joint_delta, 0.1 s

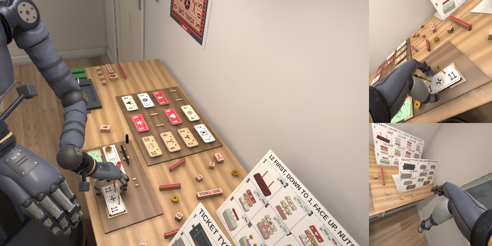R joints 72 44 -49 108 55 -98 47, 572 -214 407, 0 0 -100, 100 0 0, 96, tips 15 -12 123, 21 106 124, 4 106 125, -13 107 122, -28 104 102. L joints 23 9 -55 91 -14 -103 96, 479 81 38, 2 1 -100, -67 -75 -2, 60, tips 15 -9 124, 24 -84 125, 6 -84 125, -10 -40 66, -22 -39 60. Torso joints 791. Base. Camera 880 -425 882, -24 73 -64, 92 39 10

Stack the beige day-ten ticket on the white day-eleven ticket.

L513502513555505445470501t500500500i500500500m500499500r500500500l500500500 B500500500
